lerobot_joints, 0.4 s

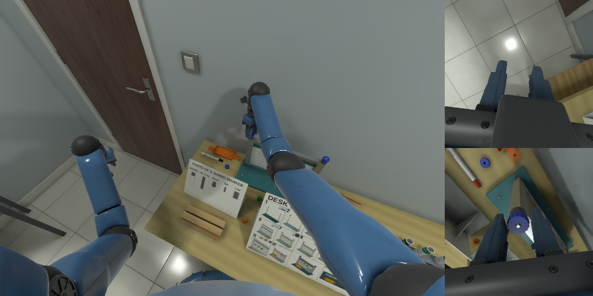R joints -7 52 50 0 -102 147, 703 -136 275, 0 0 -100, 65 -76 0, 33. L joints 28 20 96 -4 -94 -2, 554 488 240, 30 24 -92, 47 -88 -7, 32. Torso joints 749. Base. Head 0 52. Camera 106 0 918, 62 0 -78, 0 -100 0
{"right_j1.pos": -7.3, "right_j2.pos": 52.1, "right_j3.pos": 49.9, "right_j4.pos": 0.0, "right_j5.pos": -101.7, "right_j6.pos": 147.0, "right_grip.pos": 36, "left_j1.pos": 28.3, "left_j2.pos": 20.4, "left_j3.pos": 96.5, "left_j4.pos": -3.9, "left_j5.pos": -94.3, "left_j6.pos": -1.9, "left_grip.pos": 35, "t1.pos": 748.6, "forward.pos": 0.0, "left.pos": 0.0, "turn_left.pos": 0.0, "pan.pos": -0.1, "tilt.pos": 51.6}

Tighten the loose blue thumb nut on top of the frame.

{"right_j1.pos": -7.3, "right_j2.pos": 52.5, "right_j3.pos": 49.0, "right_j4.pos": -0.1, "right_j5.pos": -101.6, "right_j6.pos": 117.5, "right_grip.pos": 36, "left_j1.pos": 28.3, "left_j2.pos": 20.4, "left_j3.pos": 96.4, "left_j4.pos": -3.9, "left_j5.pos": -94.3, "left_j6.pos": -1.9, "left_grip.pos": 35, "t1.pos": 748.6, "forward.pos": 0.0, "left.pos": 0.0, "turn_left.pos": 0.0, "pan.pos": 0.0, "tilt.pos": 51.7}
